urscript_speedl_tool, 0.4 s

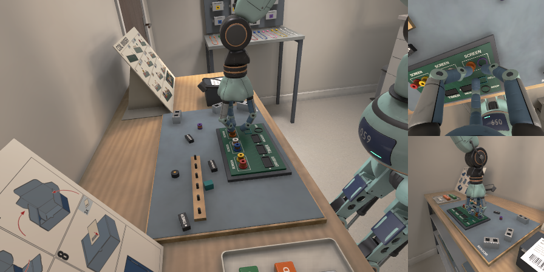R 57 363 632, -3 100 -1, 71 3 70, 21, tips 0 -16 143, 17 10 147, -18 10 147. Base. Camera 417, -5 52 85, 100 9 0

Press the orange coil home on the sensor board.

speedl(in_tool([0.000, 0.004, -0.063, 0.00, 0.00, 0.00]), a=5)
rq_move(205)
set_thumb([0.000, -0.006, 0.005])
set_index([0.000, 0.000, 0.000])
set_middle([0.000, 0.000, 0.000])
set_base([0.000, 0.000, 0.000])
